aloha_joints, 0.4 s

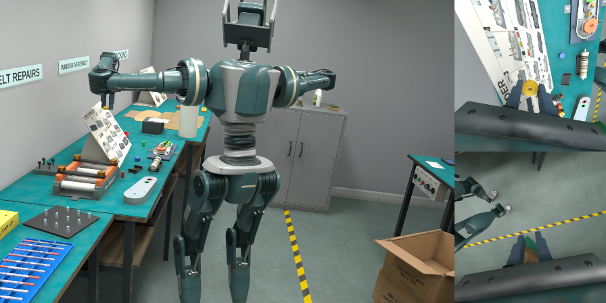R joints 112 76 -110 129 -85 88 -8, 339 -299 245, 0 0 -100, 87 -50 0, 22. L joints 67 74 -58 94 -96 101 -32, 434 449 247, 0 0 -100, -77 -64 0, 30. Torso joints 457. Base. Camera -1354 756 644, 84 -45 -30, -43 -89 12
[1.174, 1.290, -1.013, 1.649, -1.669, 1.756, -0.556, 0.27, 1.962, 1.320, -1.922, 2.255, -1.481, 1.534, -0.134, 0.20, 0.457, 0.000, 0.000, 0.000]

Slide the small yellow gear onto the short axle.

[1.159, 1.133, -1.109, 1.750, -1.722, 1.683, -0.266, 0.20, 1.963, 1.320, -1.921, 2.255, -1.480, 1.535, -0.134, 0.20, 0.457, 0.000, 0.000, 0.000]
